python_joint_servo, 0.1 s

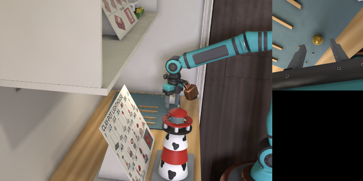R joints -14 -2 117 0 65 -147, 589 133 823, 0 0 -100, -32 -95 0, 59. Camera -151 1630 1557, 51 -78 -37, -83 -56 3
arm.servo_j([-0.247, -0.034, 2.035, -0.001, 1.139, -2.573])
arm.gripper.move(0.059)

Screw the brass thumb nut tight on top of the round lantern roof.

arm.servo_j([-0.248, -0.031, 2.038, -0.001, 1.134, -2.572])
